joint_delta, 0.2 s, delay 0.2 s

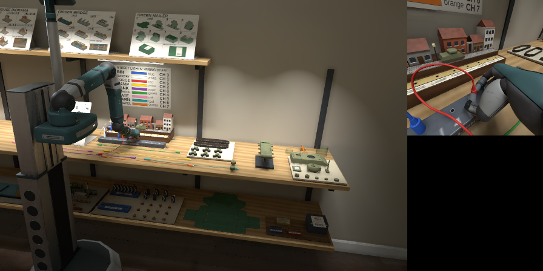R joints -73 64 112 -48 51, 194 547 35, -33 52 -79, 83 56 3, 1, tips 21 34 106, 19 57 107, 7 44 63. Torso joints 787. Base. Camera 947 -1371 822, -12 93 -35, 99 15 4

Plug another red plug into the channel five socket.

R499496503504500499t499514493i503487493m500501500 B500500500
